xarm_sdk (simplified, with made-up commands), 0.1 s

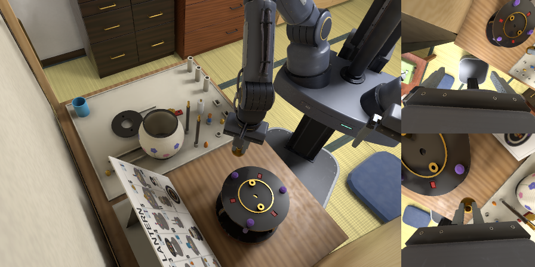R 480 -188 152, 0 0 -100, 27 -96 0, 18. L 430 117 339, 0 0 -100, 0 -100 0, 110. Base. Camera 954 -69 861, -51 -28 -81, -55 83 7
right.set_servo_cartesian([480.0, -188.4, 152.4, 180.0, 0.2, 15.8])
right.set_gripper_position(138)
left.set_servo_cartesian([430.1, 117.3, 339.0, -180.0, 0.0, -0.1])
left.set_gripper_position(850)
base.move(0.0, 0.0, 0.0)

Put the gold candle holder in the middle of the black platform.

right.set_servo_cartesian([515.7, -148.4, 170.6, 180.0, 0.1, 15.7])
right.set_gripper_position(3)
left.set_servo_cartesian([430.2, 117.4, 338.9, -180.0, 0.0, -0.1])
